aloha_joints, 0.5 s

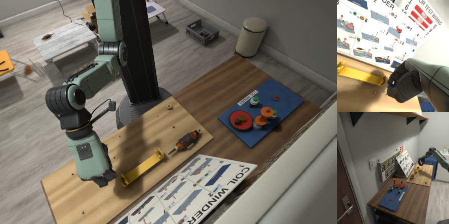R joints 19 24 94 13 -83 -20, 696 -142 92, 1 -1 -100, 100 5 1, 6, tips 20 44 148, 31 71 150, 7 67 150, -13 51 68. Torso joints 697. Base. Camera 902 35 673, -54 9 -84, 23 97 -5
[0.325, 0.419, 1.636, 0.222, -1.440, -0.342, 0.05, 0.020, 0.044, 0.148, 0.031, 0.071, 0.150, 0.007, 0.067, 0.150, -0.013, 0.051, 0.068, 0.697, 0.000, 0.000, 0.000]

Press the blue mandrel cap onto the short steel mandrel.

[0.115, 0.359, 1.789, 0.138, -1.505, -0.203, 0.00, 0.021, 0.066, 0.140, 0.029, 0.059, 0.146, 0.007, 0.056, 0.145, -0.013, 0.051, 0.067, 0.697, 0.000, 0.000, 0.000]
